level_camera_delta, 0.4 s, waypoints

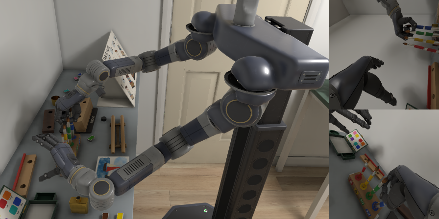R -328 653 862, -12 99 -12, -83 -17 -53, 0, tips 18 41 103, 20 50 105, 7 45 63, -10 42 56, -22 42 51. L -329 609 630, -92 35 17, 14 72 -68, 96, tips 15 12 123, 21 -106 124, 4 -106 125, -13 -107 122, -28 -104 102. Base. Camera 788, 4 54 84, 100 -7 0

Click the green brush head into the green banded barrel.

R503503500497500503501t503518489i504482488m500500500r500500500l500500500 L501499500500500500500i500500500m500500500 B500500500
